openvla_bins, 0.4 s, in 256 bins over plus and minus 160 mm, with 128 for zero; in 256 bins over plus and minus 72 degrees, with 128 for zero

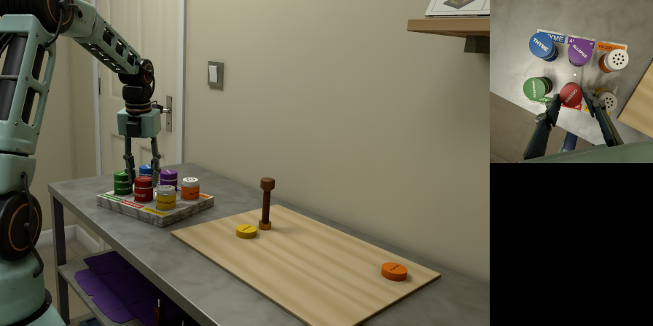R -272 35 1183, -3 92 39, 99 8 -12, 51. Base. Camera 450, 5 -97 -25

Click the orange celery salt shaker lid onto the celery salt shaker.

128 126 127 128 128 128 112 128 128 128
